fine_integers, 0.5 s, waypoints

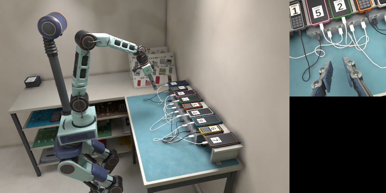R 530 129 228, 35 -1 -94, -4 -100 0, 28. Base. Camera 191 -1113 871, 18 85 -49, 97 -23 -4
52969,12897,22807,30841,-617,5547,2812,0,0,0

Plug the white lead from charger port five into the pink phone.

53031,12900,22587,30842,-614,5452,2813,20,2,-2
